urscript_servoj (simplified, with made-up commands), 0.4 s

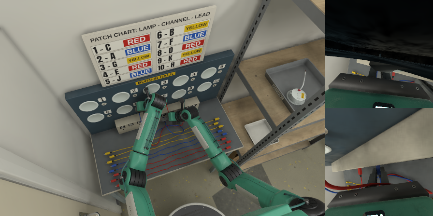R joints 33 -8 -11 69 26 -72 19, 742 2 839, 38 53 -76, 0 -82 -57, 11. L joints 57 4 -43 64 5 -100 25, 791 142 961, 38 40 -83, 1 -90 -43, 11. Torso joints 693. Base. Camera 211 208 2031, 45 -16 -88, -32 -95 1
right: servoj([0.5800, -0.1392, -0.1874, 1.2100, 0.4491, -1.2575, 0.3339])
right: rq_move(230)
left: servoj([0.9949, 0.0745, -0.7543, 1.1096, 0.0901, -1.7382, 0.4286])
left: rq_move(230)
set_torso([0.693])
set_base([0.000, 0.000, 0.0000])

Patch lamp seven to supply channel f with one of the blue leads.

right: servoj([0.5779, -0.1399, -0.1887, 1.2119, 0.4471, -1.2556, 0.3349])
right: rq_move(198)
left: servoj([0.9938, 0.0753, -0.7543, 1.1125, 0.0900, -1.7378, 0.4290])
left: rq_move(196)
set_base([0.000, 0.000, -0.0001])
